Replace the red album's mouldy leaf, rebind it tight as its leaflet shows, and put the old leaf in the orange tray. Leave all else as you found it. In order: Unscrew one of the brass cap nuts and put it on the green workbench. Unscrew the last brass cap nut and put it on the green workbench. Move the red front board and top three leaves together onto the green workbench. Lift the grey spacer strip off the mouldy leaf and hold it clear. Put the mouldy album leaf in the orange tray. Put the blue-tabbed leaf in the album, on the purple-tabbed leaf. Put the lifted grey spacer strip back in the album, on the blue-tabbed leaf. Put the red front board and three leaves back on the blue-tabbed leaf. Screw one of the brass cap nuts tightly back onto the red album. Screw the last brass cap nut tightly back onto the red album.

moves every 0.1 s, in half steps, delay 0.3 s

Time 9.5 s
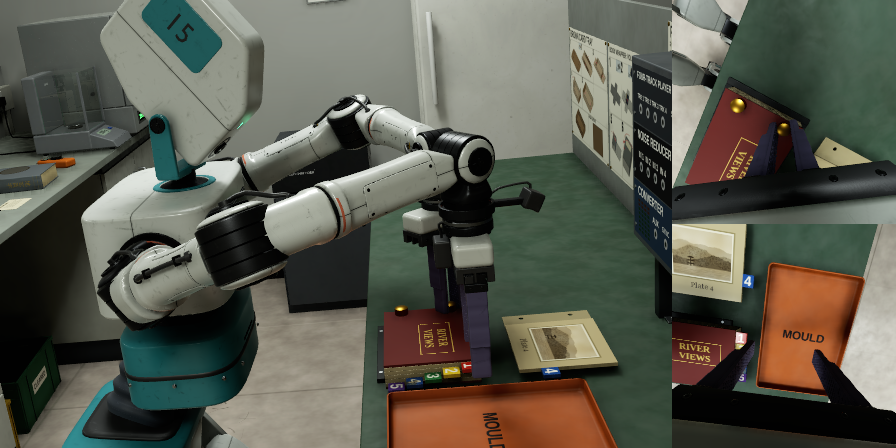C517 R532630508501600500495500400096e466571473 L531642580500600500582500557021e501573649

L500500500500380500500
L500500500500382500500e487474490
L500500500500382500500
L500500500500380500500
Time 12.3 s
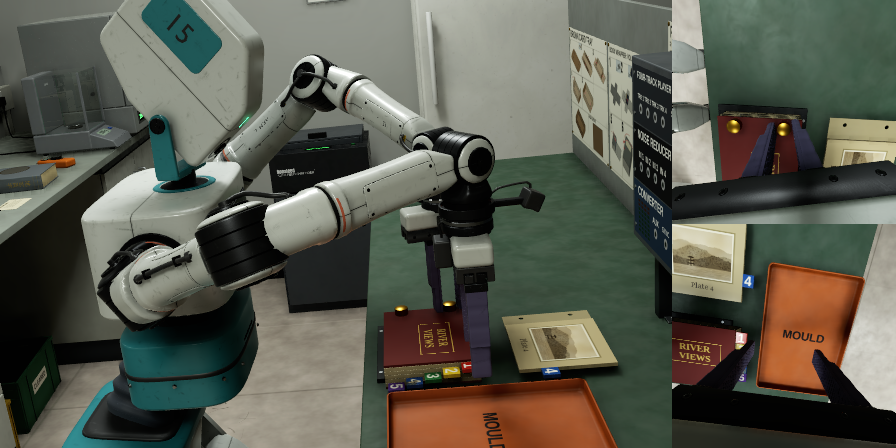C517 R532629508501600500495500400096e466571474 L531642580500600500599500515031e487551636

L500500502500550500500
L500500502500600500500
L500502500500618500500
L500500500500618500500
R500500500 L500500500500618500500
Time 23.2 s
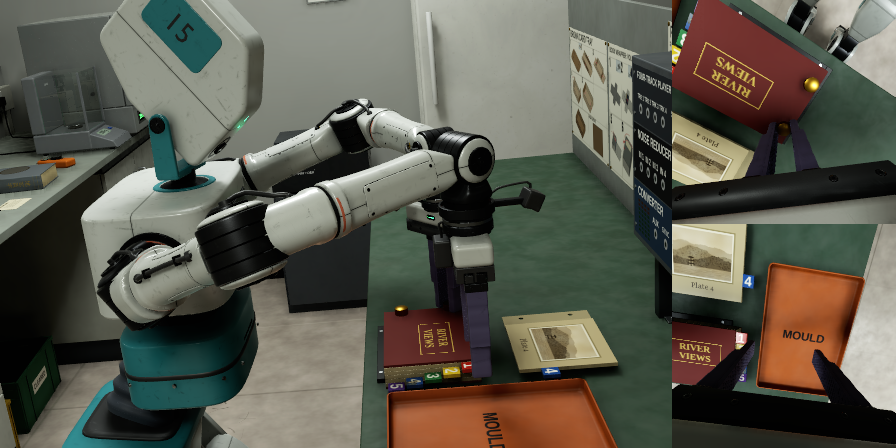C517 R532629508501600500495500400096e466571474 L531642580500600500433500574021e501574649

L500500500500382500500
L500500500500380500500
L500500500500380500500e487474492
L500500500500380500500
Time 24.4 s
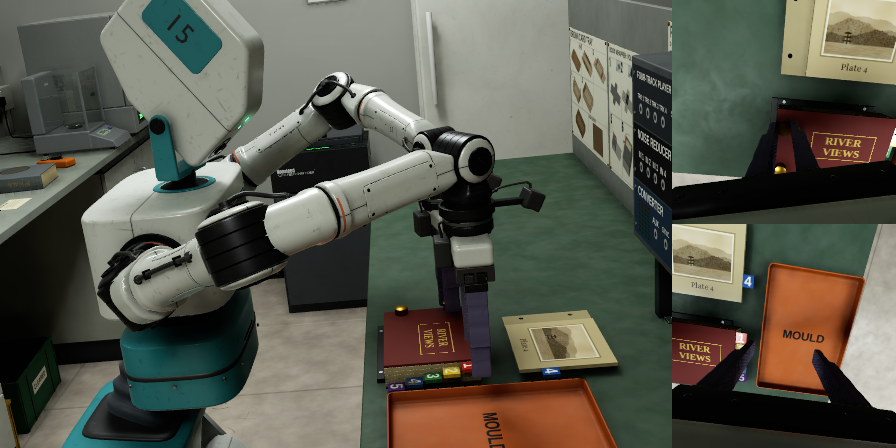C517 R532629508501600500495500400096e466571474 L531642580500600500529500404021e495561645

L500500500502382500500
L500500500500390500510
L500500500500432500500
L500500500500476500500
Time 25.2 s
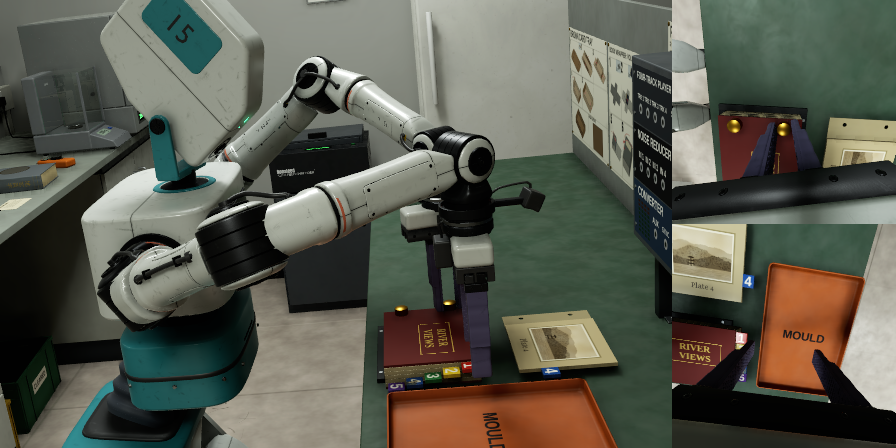C517 R532630508500600500495500400096e466571474 L531642580500600499599500516031e488552638

L500500500500600500500
L500500500500618500500e517520521
L500500500500618500500
L500500498500620500500
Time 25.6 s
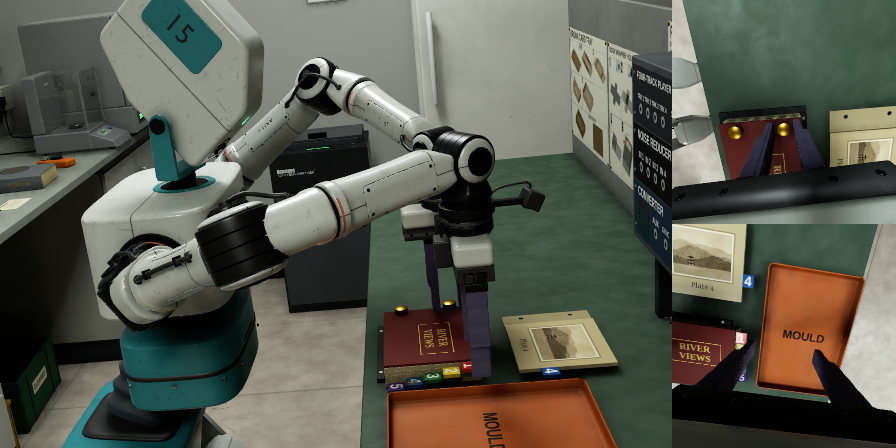C517 R532629508501600500495500400096e466571474 L531642580500600500599500490031e489553638

L500500500500620500500
L500500502500618500500
L500500500500618500500e514520512
L500500500500618500500
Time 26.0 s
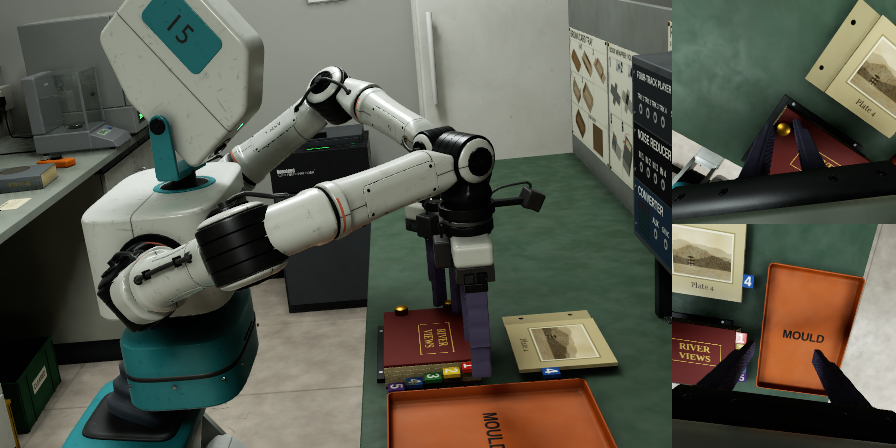C517 R532629508501600500495500400096e466571474 L531641580500600500544500410031e494560644

L500500500500618500500
L500502500500620500500
L500500500500620500500
L500500500500618500500e507518507
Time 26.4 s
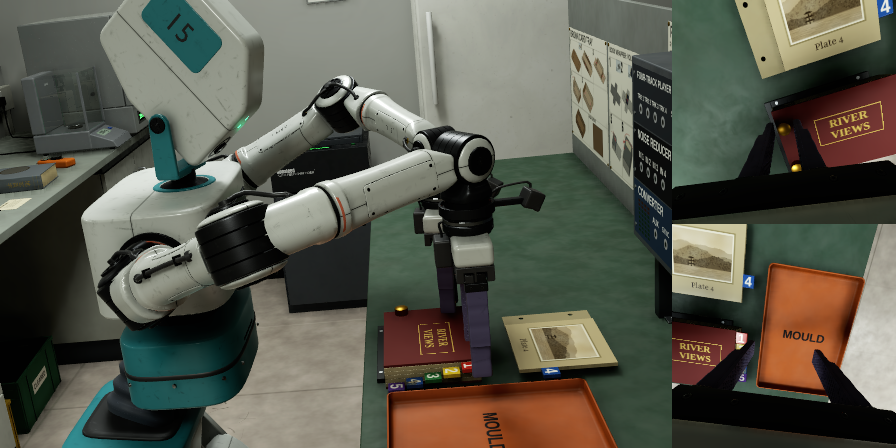C517 R532629508501600500495500400096e466571474 L531641580500600500458500409031e497565646

L500500500500618500500
L500500498500620502500
L500500500500620502500
L500500500500618500500
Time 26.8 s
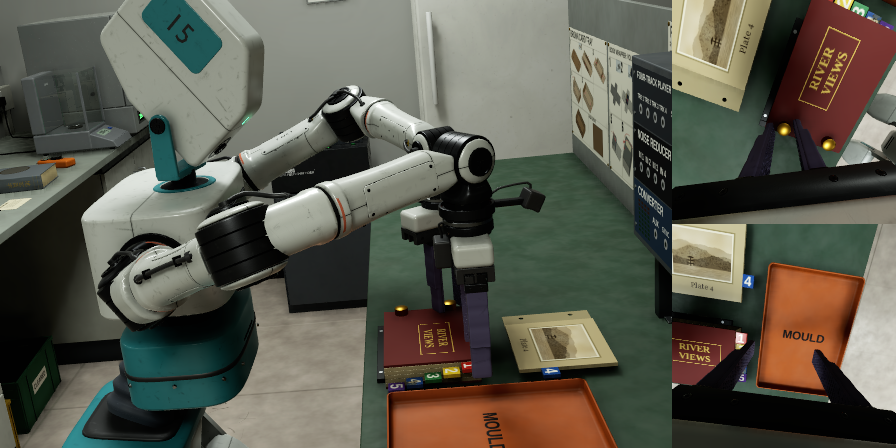C517 R532630508500600500495500400096e466571474 L531641580500600500406501466031e499568648

L500500500500618500500e503510505
L500502500500618500500
L500500500500620500500
L500500500500620500500
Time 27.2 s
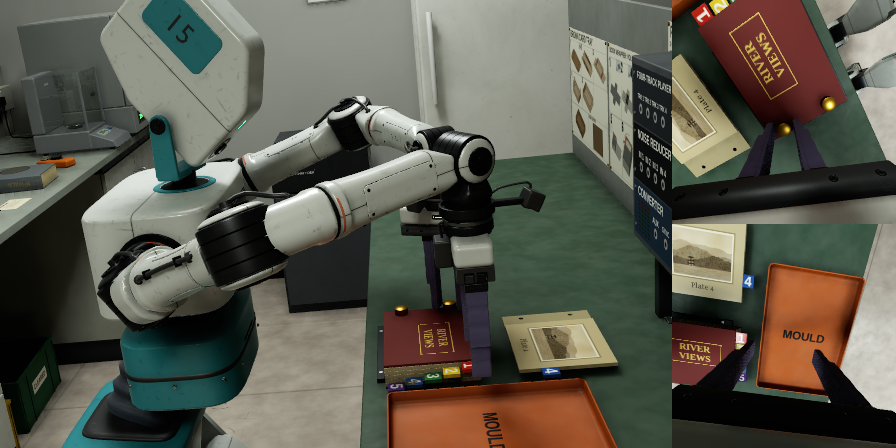C517 R532629508501600500495500400096e466571474 L531641580500600500415500553031e501574649

L500500500500618500500
L500500500500618500500
L500502500500620500500
L500500500500620500500e502508498
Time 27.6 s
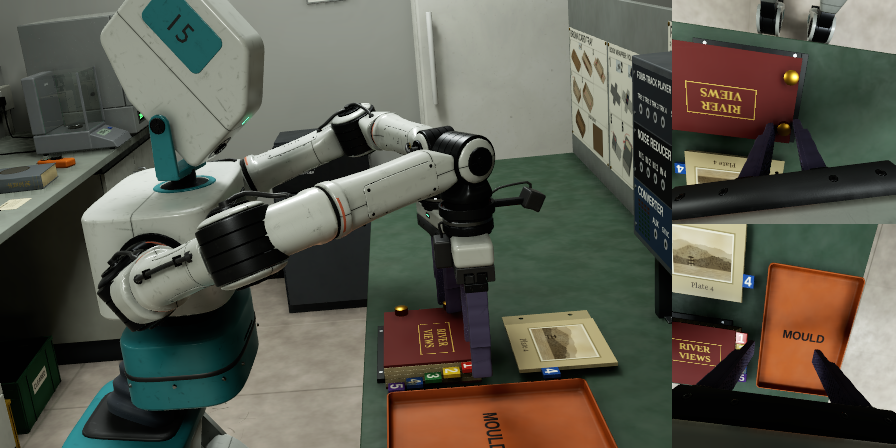C517 R532629508501600500495500400096e466571474 L531641580500600500489500599031e502577649

L500500500500610500469
L500500500500568498500
L500500500500524498500
L500500500500504500500
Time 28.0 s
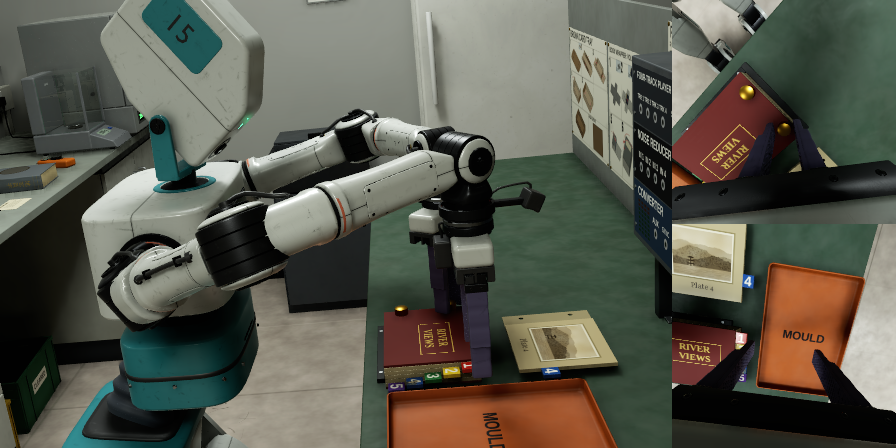C517 R532630508500600500495500400096e466571474 L531641580500600500570500571031e503580650

hold
hold
hold
hold
L500500500500450500500
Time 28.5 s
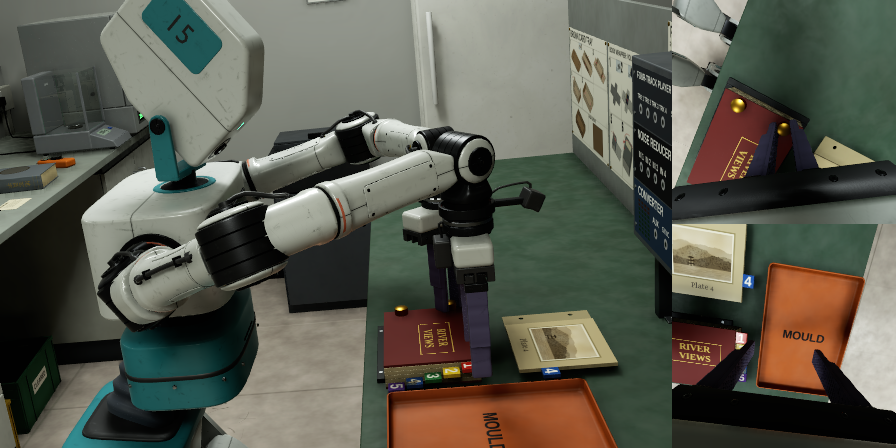C517 R532629508501600500495500400096e466571474 L531642580500600500583500555021e503581650

L500500500500400500500
L500500500500382500500
L500500500500382500500e494480499
L500500500500380500500
L500500500500380500500
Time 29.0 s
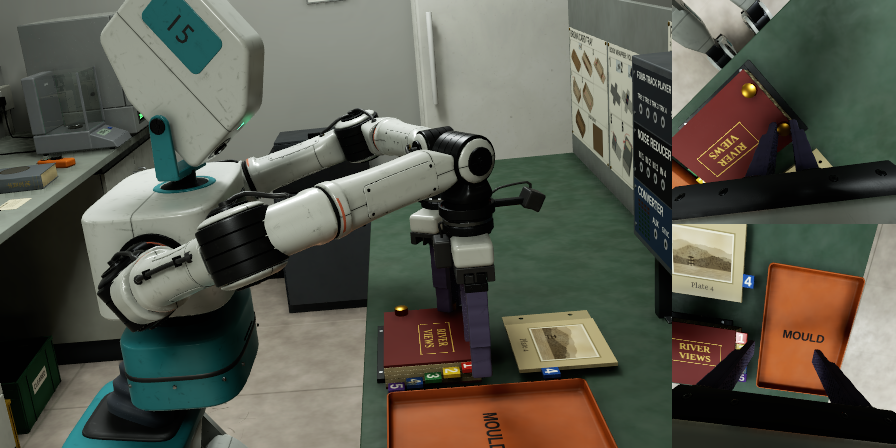C517 R532629508501600500495500400096e466571474 L531642580500600500548500588021e503580650

L500500500500382500500
L500500500500382500500
L500500500500380500500
L500500500500380500500e492480497
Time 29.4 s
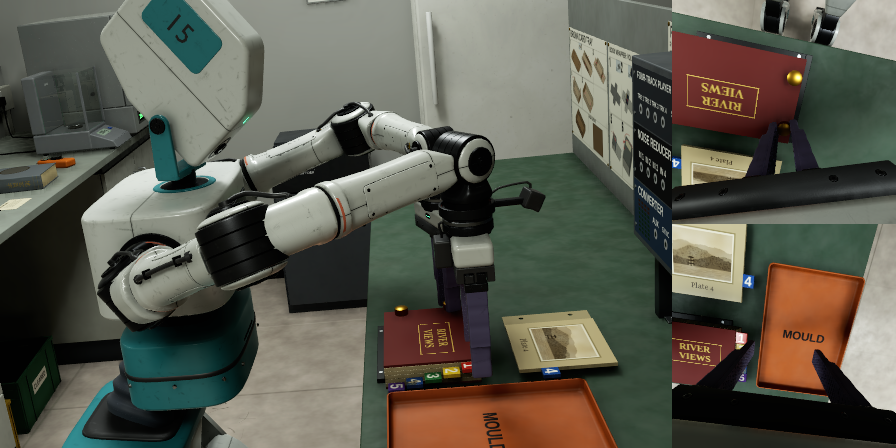C517 R532629508501600500495500400096e466571474 L531641580500600500461500592021e502576649

L500500500500380500500
L500500500500382500500
L500500500500382500500e491478493
L500500500500380500500
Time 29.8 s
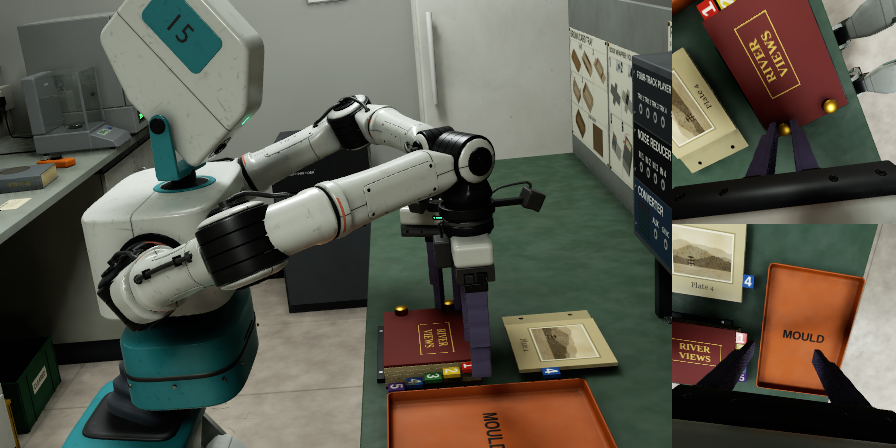C517 R532629508501600500495500400096e466571474 L531641580500600500404500527021e501573649

L500500500500380500500
L500500500500382500500
L500500500500382500500e487474490
L500500500500380500500
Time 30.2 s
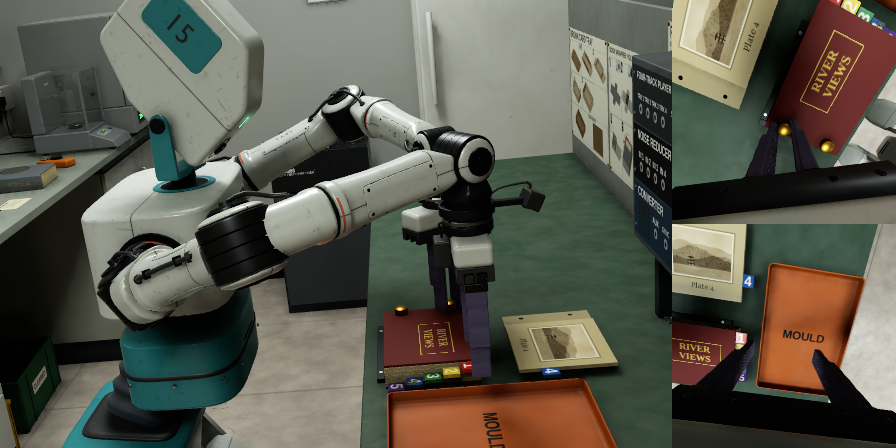C517 R532629508501600500495500400096e466571474 L531641580500600500419500441021e499568648

L500500500500380500500
L500500500500382500500
L500500500500382500500
L500500500500380500500e480472481
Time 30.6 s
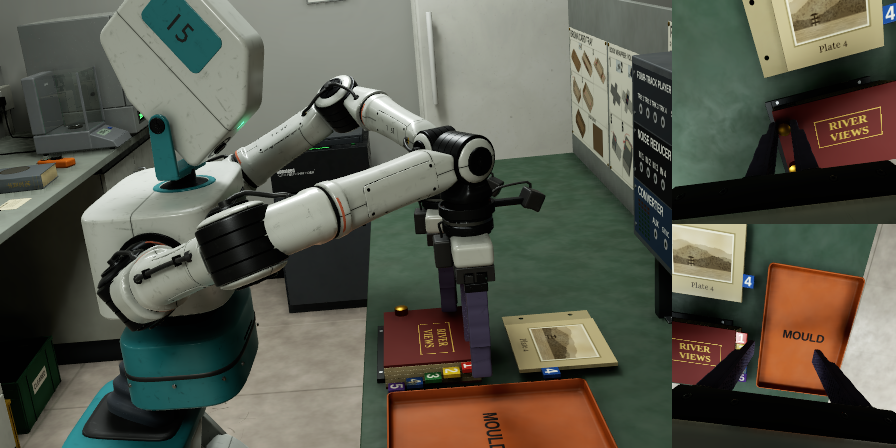C517 R532629508501600500495500400096e466571474 L531641580500600500507500400021e495562645

L500500500502380500500
L500500500502382500500
L500500500500382500500
L500500500500390500510
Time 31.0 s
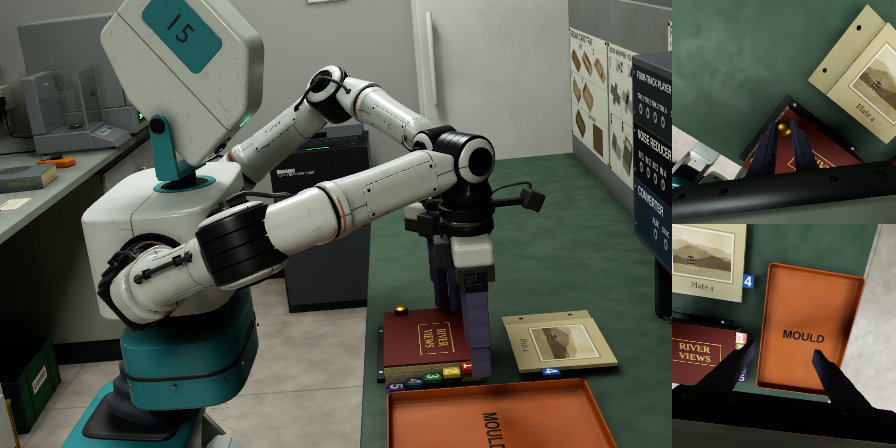C517 R532630508500600500495500400096e466571474 L531641580500600500582500443021e492557642

L500500500502430500500
hold
L500500500500496500500
hold
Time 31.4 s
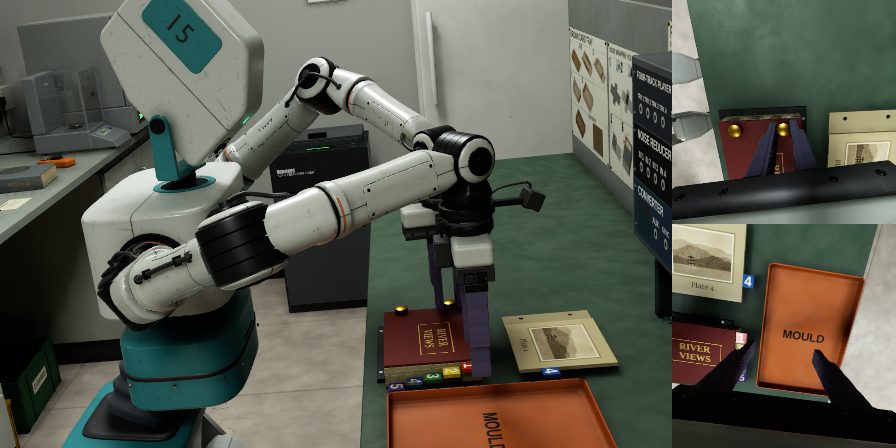C517 R532629508501600500495500400096e466571474 L531641580500600500599500511021e489553639

hold
L500500500500552500500
L500500500500600500500
L502500500500618500500
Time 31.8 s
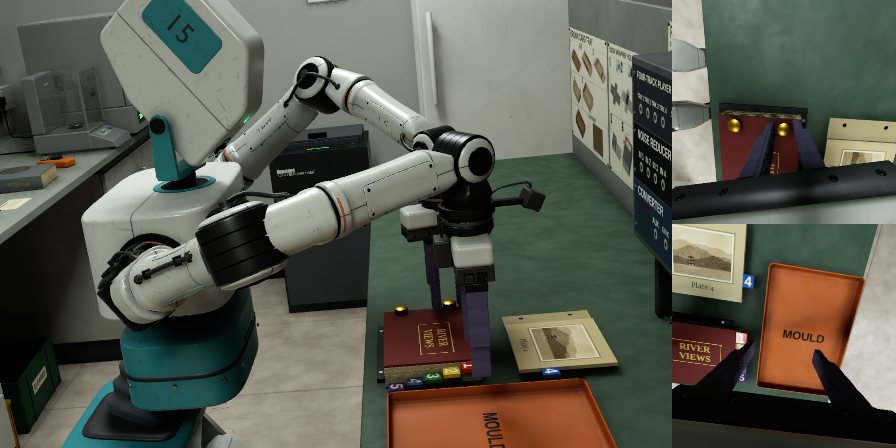C517 R532629508501600500495500400096e466571474 L531641580500600500599500516031e488553638

L500500500500618500500
L500500500500620500500
L500500500500620500500e514520514
L500500500500618500500
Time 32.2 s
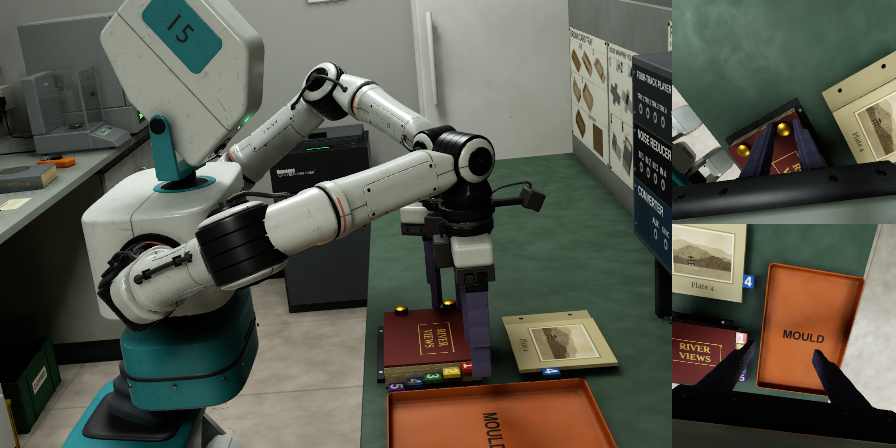C517 R532629508501600500495500400096e466571474 L531641580500600500579500439031e492558642

L500500500500618500500
L500500500500618500500
L500500500500618500500
L500500500500620500500e511520510
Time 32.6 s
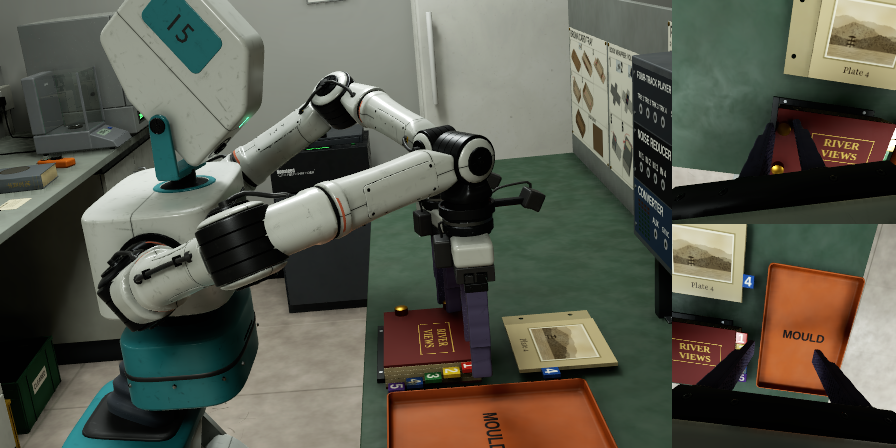C517 R532629508501600500495500400096e466571474 L531641580500600500512500401031e495561644

L500502500498612500469
L500502500500568500500
L500500500500524500500
hold
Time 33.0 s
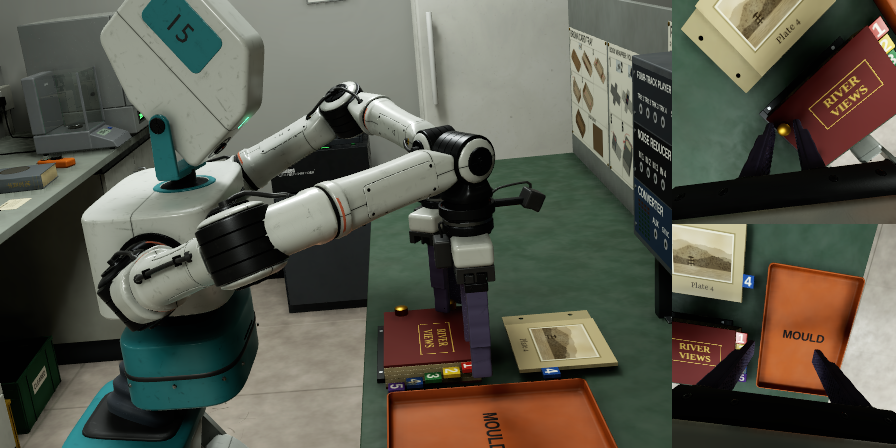C517 R532629508501600500495500400096e466571474 L531641580500600500430500428031e498567647

hold
hold
hold
hold
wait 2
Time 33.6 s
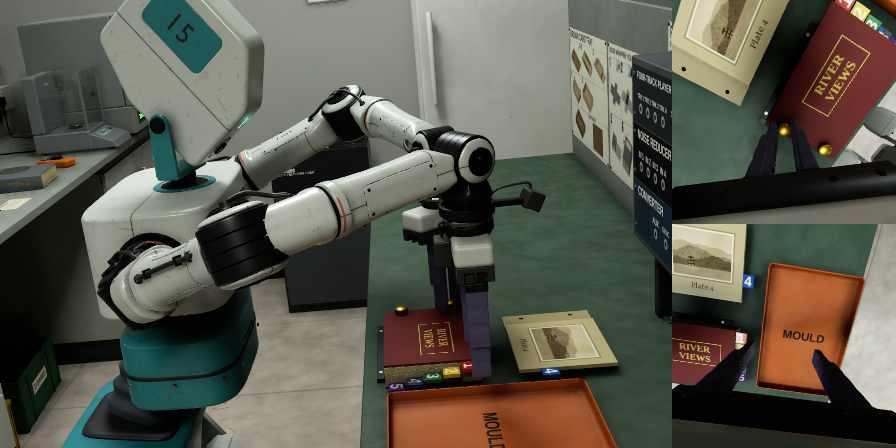C517 R532630508500600500495500400096e466571474 L531641580500600500417500444021e499568648

L500498498500450500500
L500498498500400500500
L500498498500382500500e485474490
L498498500500382500500
L498498500500382500500
L500498500500380500500
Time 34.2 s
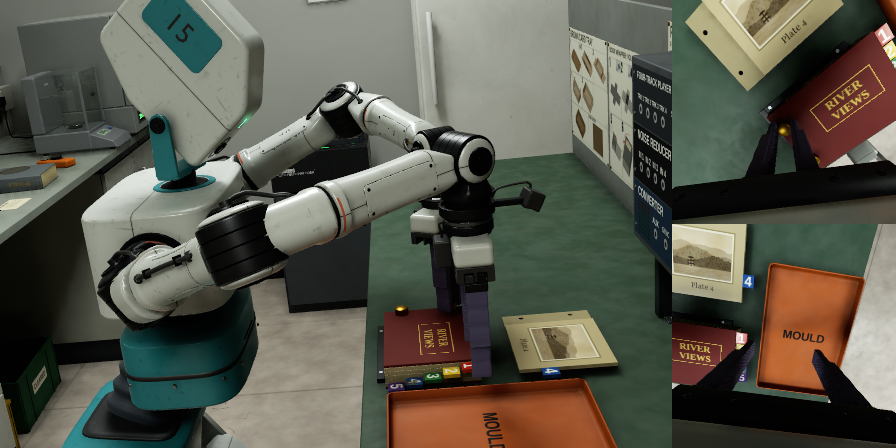C517 R532630508500600500495500400096e466571474 L531641580500600500463500407021e497565646

L500498500500380500500
L500498500500382500500e480470483
L500498500500382500500
L500498500500380500500
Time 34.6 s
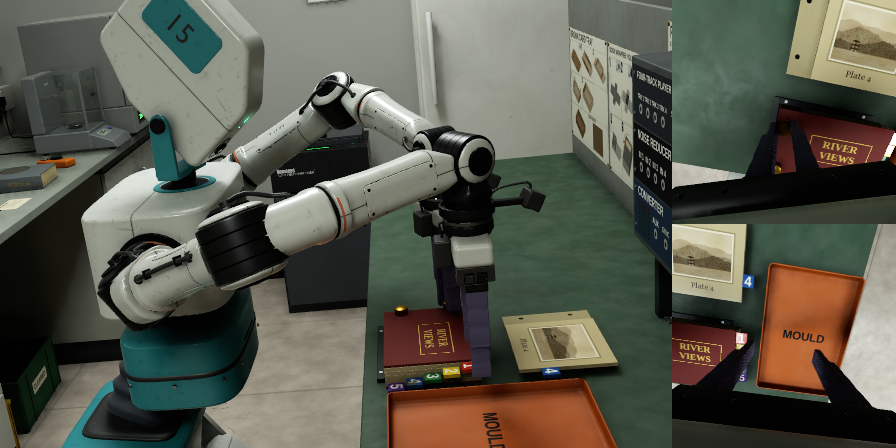C517 R532629508500600500495500400096e466571474 L531641580500600500539500408021e495561645

L500500500500380500500
L500500500502390500500
L500496500502432500500
L500494500500476500500
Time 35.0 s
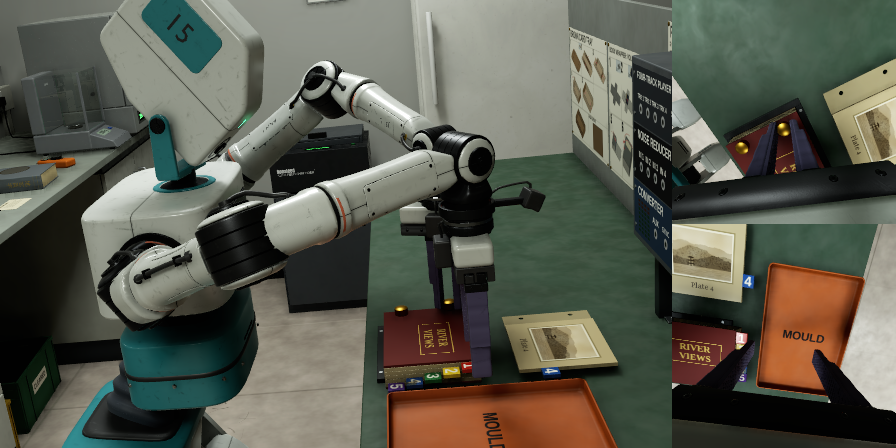C517 R532629508501600500495500400096e466571474 L531641580500600499599500485021e490554640

L500492500
L500492500
L500494500
hold
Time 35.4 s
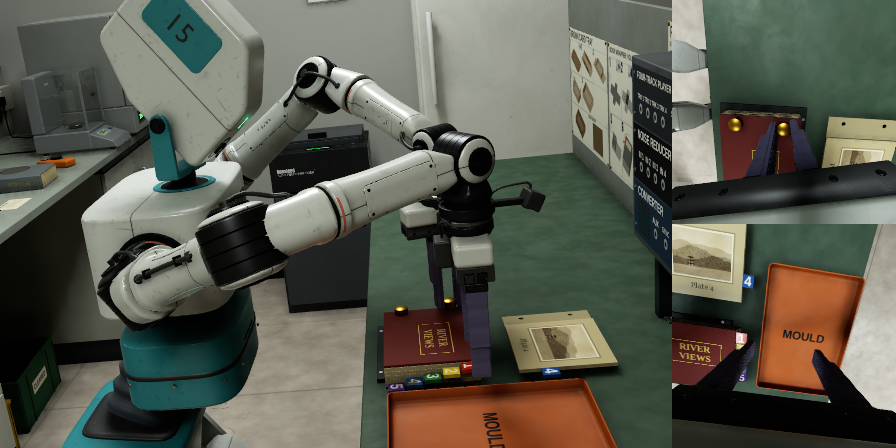C517 R532630508500600500495500400096e466571474 L531640580500600500599500515021e488552638

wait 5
L500502502
hold
L500500500
hold
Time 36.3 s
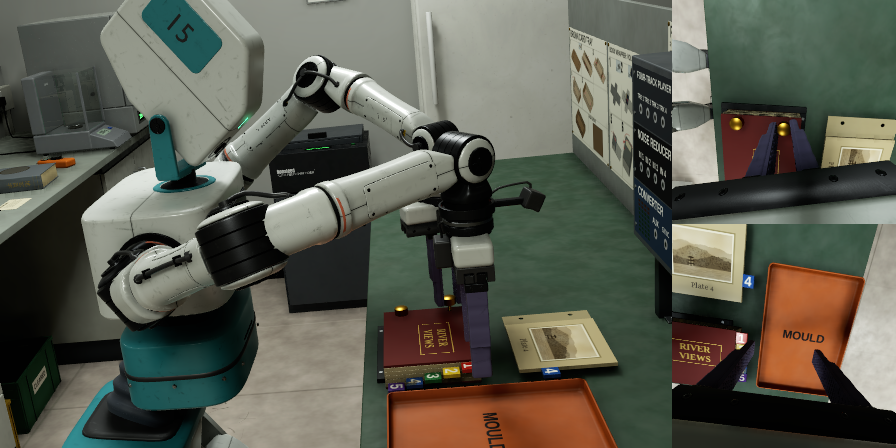C517 R532629508501600500495500400096e466571474 L531639580500600500599500515021e488552638

L502500500500508500500
L506500503500526500500
L511498508500550500500
L514498512500576500500
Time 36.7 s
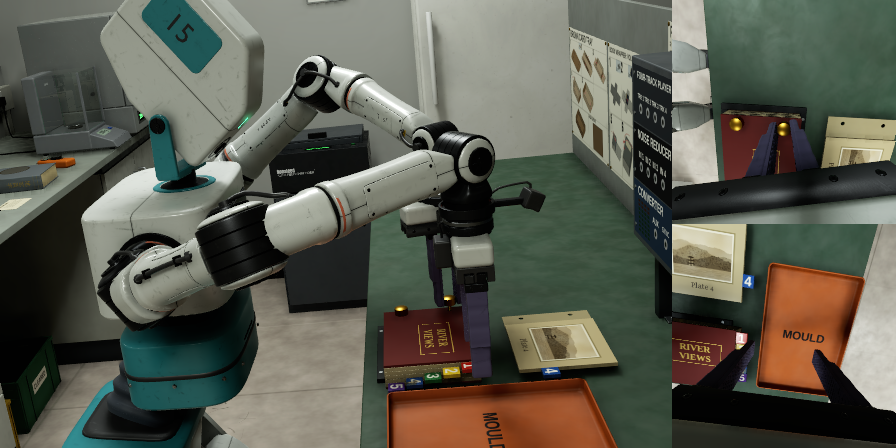C517 R532629508501600500495500400096e466571474 L531639580500600500599500514021e488552638

L518500513500592500500
L520500515500598500500
L520500515500602500500
L520498515500602500500e514522516
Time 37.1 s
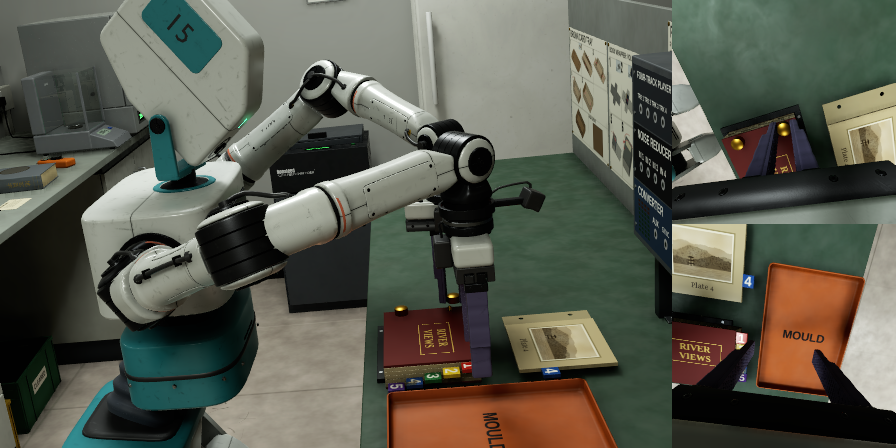C517 R532629508501600500495500400096e466571474 L534639582500600500595500470021e490555641

L520498515500602500500e512520514
L518500515500602500500e512522514
L520500513498602500500e512522514
L520500513498602500500
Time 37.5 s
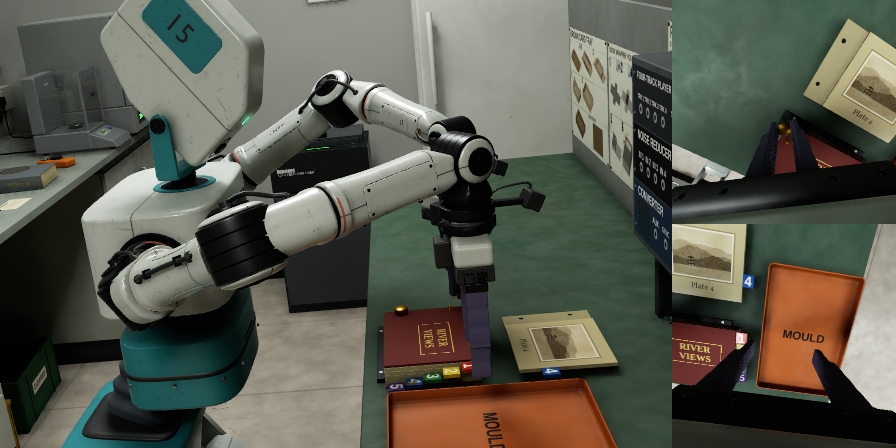C517 R532630508501600500495500400096e466571474 L539639586500600500539500408021e495562646

L520498515500602498500
L518500515500602498500
L520498515500602500500
L520500515500604500500
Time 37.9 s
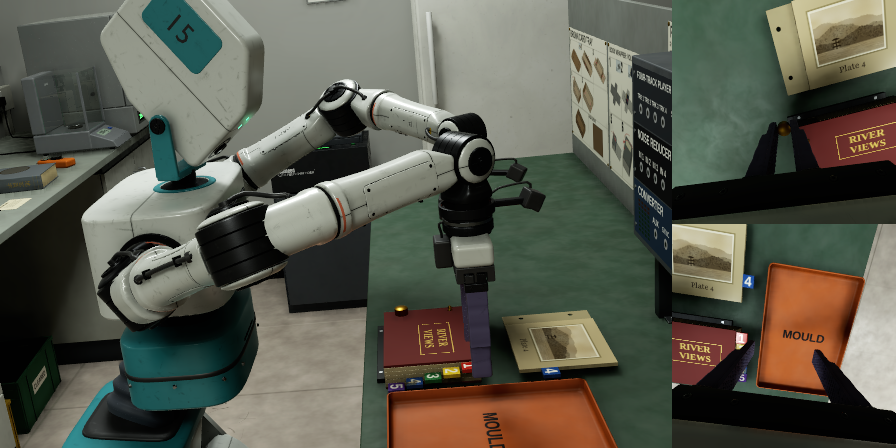C517 R532629508501600500495500400096e466571474 L543639588500600500473500404021e497566648

L518500513500604500500
L518502513500602500500
L516522512500586500500
L511554510500558500500e512526504
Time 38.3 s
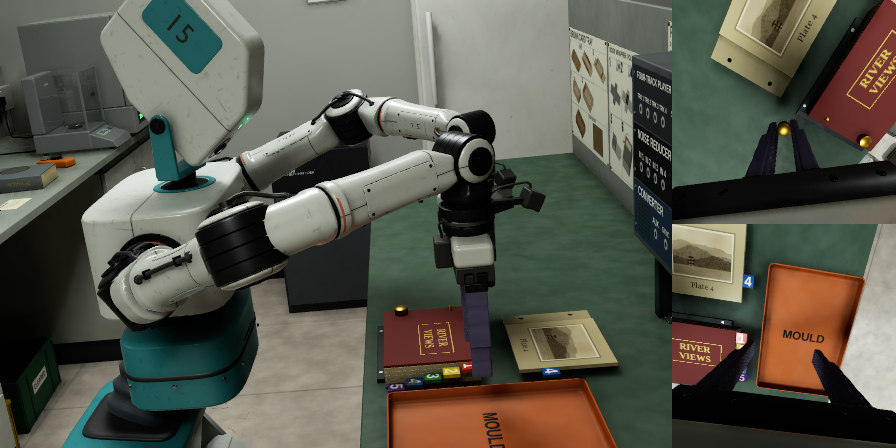C517 R532629508501600500495500400096e466571474 L547639591500600500413500450021e500571650

L505564505500530500500
L502550500500512498500
L500526500500502498510
L500510500500500500500
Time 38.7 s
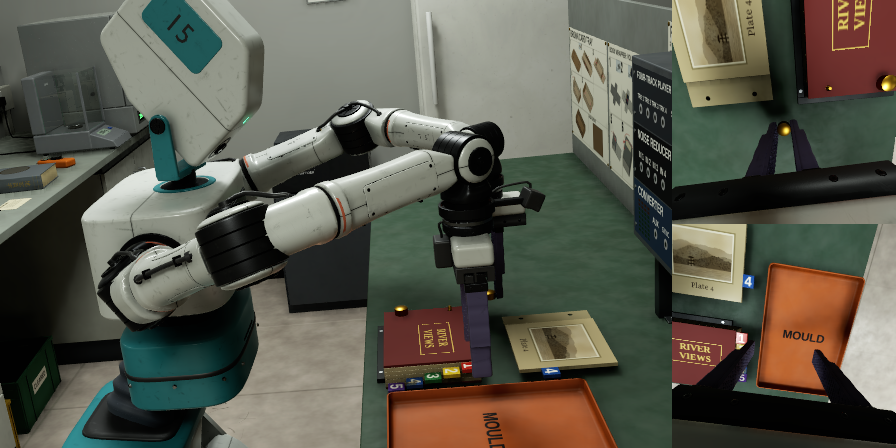C517 R532629508501600500495500400096e466571474 L550646594499600500400499503021e502576651

hold
hold
hold
hold
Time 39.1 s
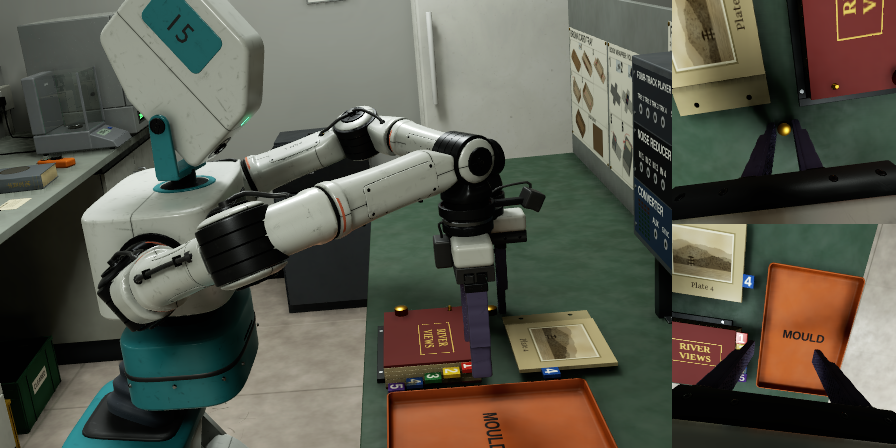C517 R532629508501600500495500400096e466571474 L550652594500600500400500506031e503579652

L500484500500502500500
L498462500500508500500
L496438497500530500500
L488426496500554500500
L473444490500576500500
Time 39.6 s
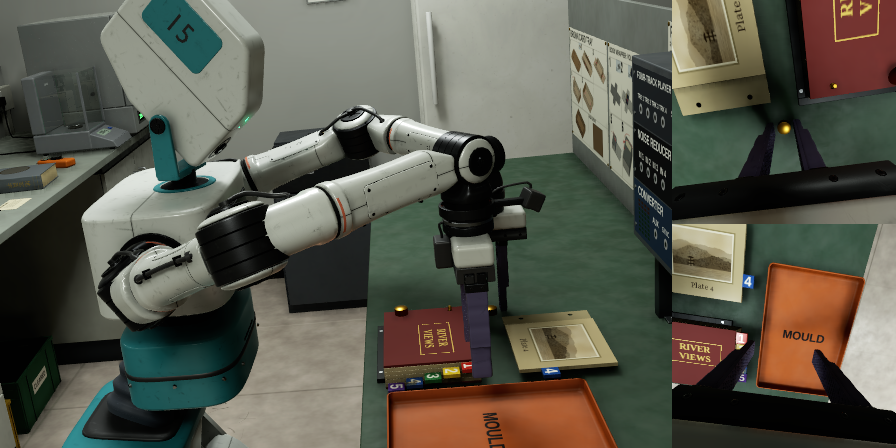C517 R532630508500600500495500400096e466571474 L550648594500600500400500508031e502577652

L456474486500592500500
L448494485500600500500
L446500484502600500500e498496514
L444502482502600502500e499498508
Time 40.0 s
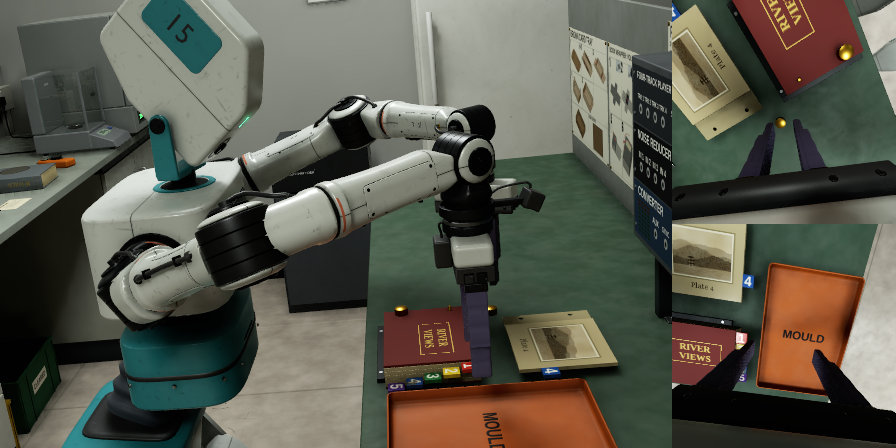C517 R532629508501600500495500400096e466571474 L546636592500600500414501550031e501574652

L446500480500600502500e499502508
L446502482500598502500
L446502482500598500500
L446502482500600500500
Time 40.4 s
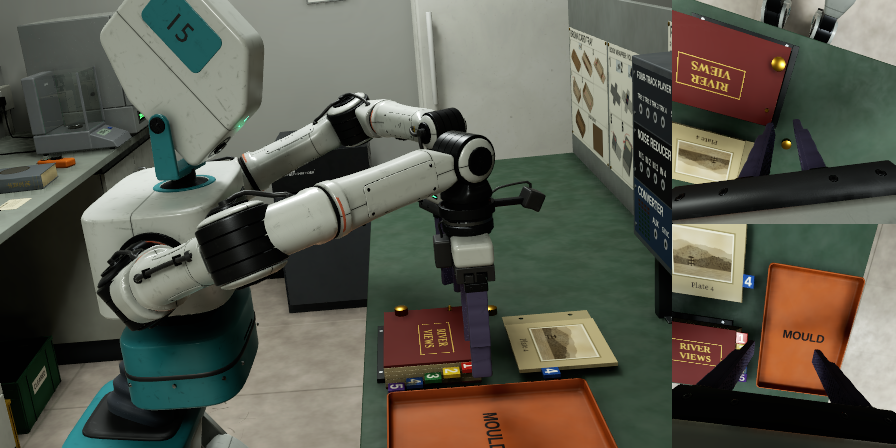C517 R532629508501600500495500400096e466571474 L534636588500600500473500596031e500573656

L446500482500600502500
L446500482502598502500
L450502483502592500500e503504492
L461502487500570500500e501500494
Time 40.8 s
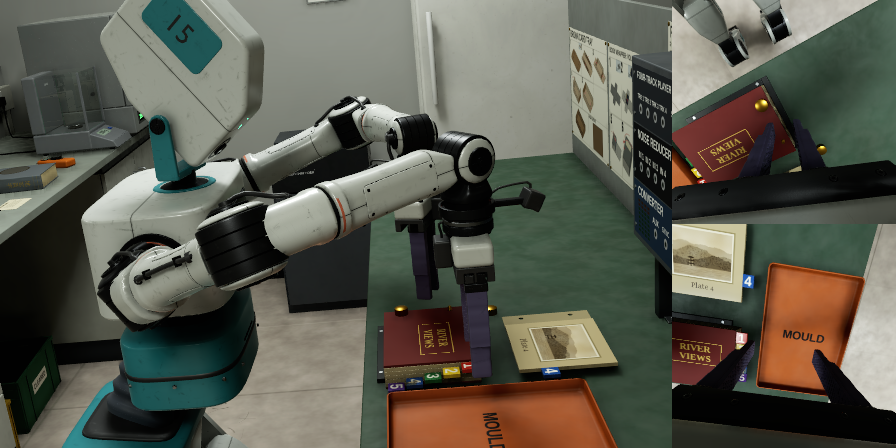C517 R532629508501600500495500400096e466571474 L520636584500600499554500584031e501575657

L473500492500546502500
L486500496500524502500
hold
hold
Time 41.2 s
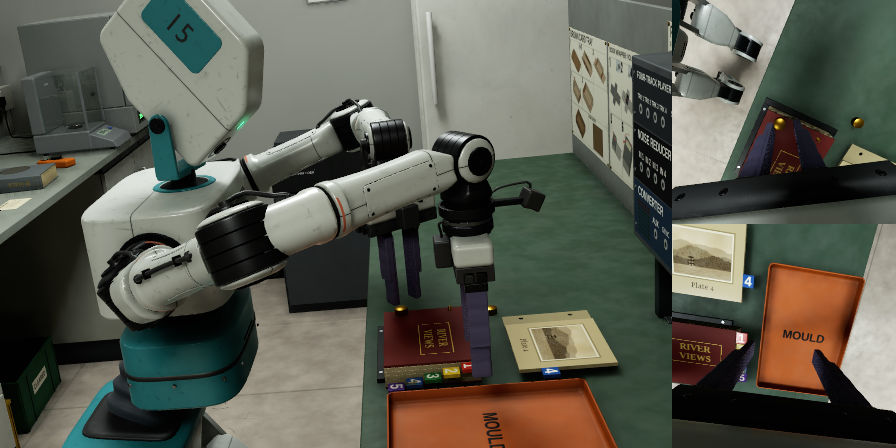C517 R532630508501600500495500400096e466571474 L512637582500600500588500547031e502576656

L500512500500508500500
L500522500500516500500
L500526500500518500500
L500524498500516500469
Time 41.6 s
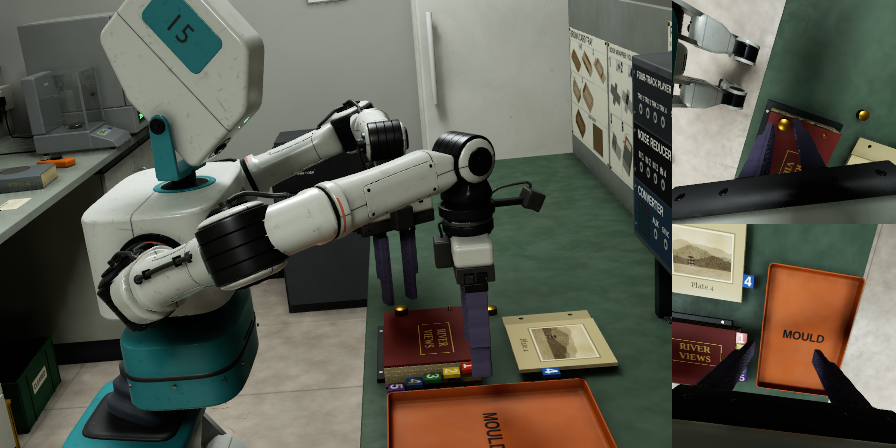C517 R532629508501600500495500400096e466571474 L511637581500600500591500540031e502576655

L500514500500510500500
L500504500
hold
hold
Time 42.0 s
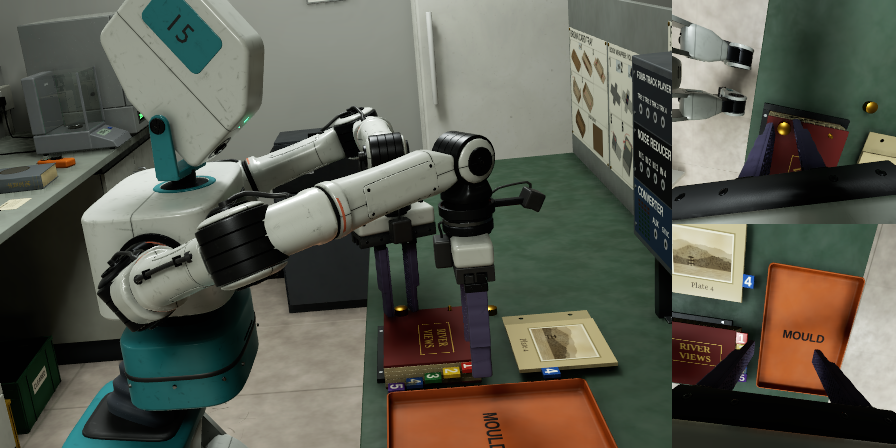C517 R532629508501600500495500400096e466571474 L511642581500600500596500528031e503580655

hold
L500500500500492500500
L500500500500450500500
L500500500500404500500
L500500500500384500500e492474499
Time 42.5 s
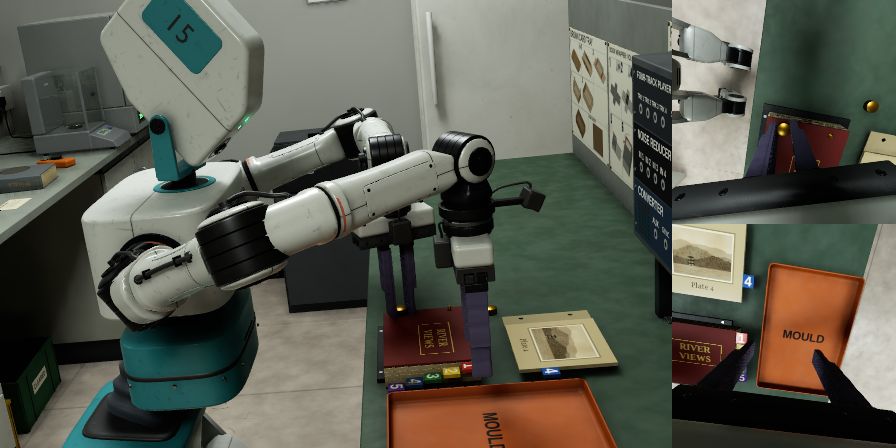C517 R532629508501600500495500400096e466571474 L511642581500600500596500528021e503580656

L500500500500382500500
L500500500500382500500
L500500500500380500500
L500500500500380500500e490474497
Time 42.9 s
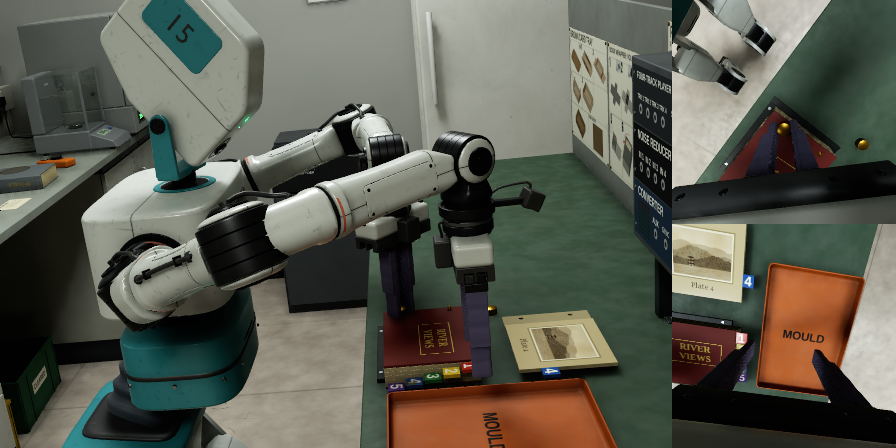C517 R532629508501600500495500400096e466571474 L511642581500600500564500577021e502577656

L500500500500382500500
L500500500500382500500
L500500500500380500500e487470494
L500500498500380500500
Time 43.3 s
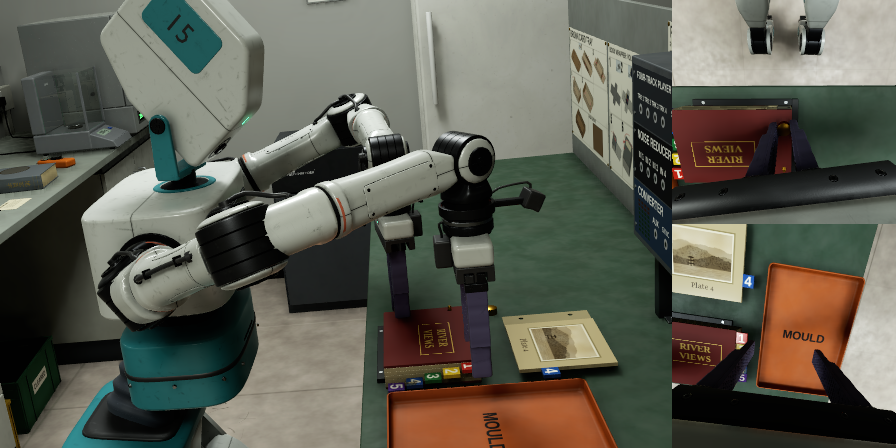C517 R532629508501600500495500400096e466571474 L511642581500600500480500598021e500572655

L500500498500380500500
L500500498500382500500
L500500500500382500500e483468490
L500500500500380500500
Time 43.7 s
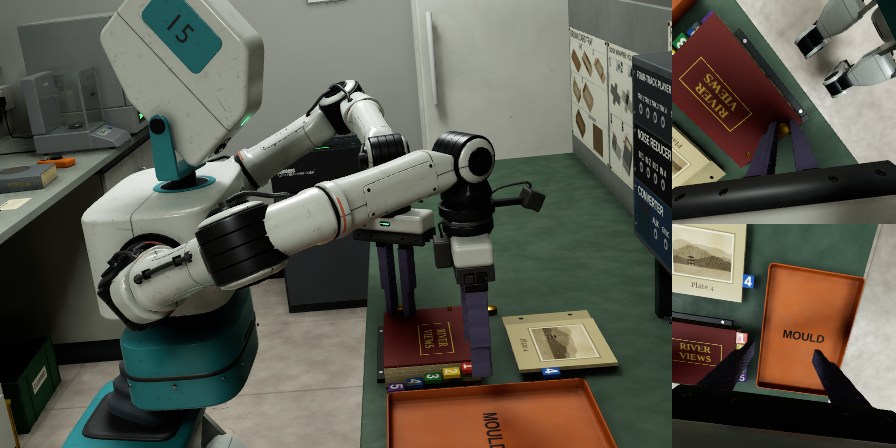C517 R532629508501600500495500400096e466571474 L511642581500600500411500545021e497566655

L500500498500380500500
L500500498500382500500e478466485
L500500498500382500500
L500500500500380500500
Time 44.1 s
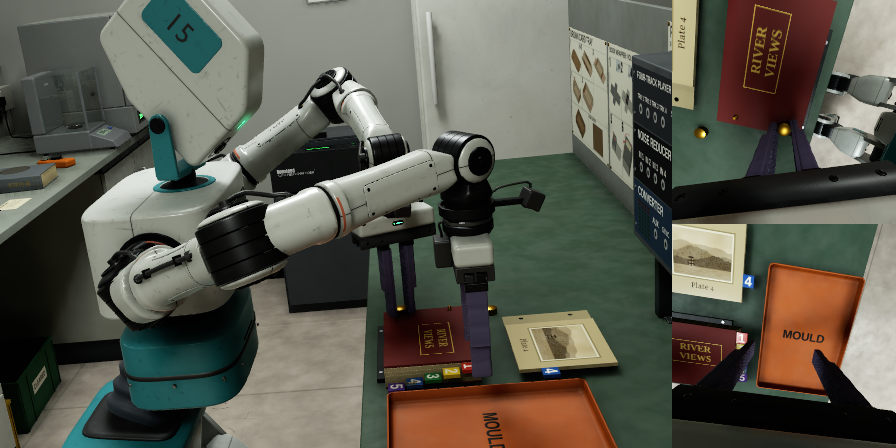C517 R532629508501600500495500400096e466571474 L511642581500600500409500458021e494560653

L500500500500380500500
L500500500500382500500e469464474
L500500500502382500500
L500500500502382500500
